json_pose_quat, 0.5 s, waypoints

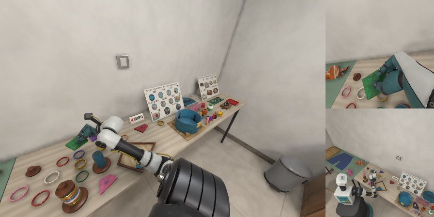R 563 -285 207, 51 64 -58, 78 -63 -1, 5, tips 17 31 124, 16 58 126, 7 44 69, -10 41 62, -21 40 55. Base. Head -68 31. Camera 50 -87 646, 29 -79 -54, -93 -38 5
{"arm": {"position": [0.563, -0.285, 0.207], "rotation": [0.200, -0.802, -0.382, -0.414], "gripper": 0.005, "thumb": [0.017, 0.031, 0.124], "index": [0.016, 0.058, 0.126], "middle": [0.007, 0.044, 0.069], "ring": [-0.010, 0.041, 0.062], "little": [-0.021, 0.040, 0.055]}, "base": [0.000, 0.000, 0.000], "head": [-1.186, 0.548]}

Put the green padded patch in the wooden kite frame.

{"arm": {"gripper": 0.000, "thumb": [0.016, 0.036, 0.123], "index": [0.017, 0.052, 0.125], "ring": [-0.010, 0.041, 0.061]}, "base": [-0.024, -0.102, 0.000]}
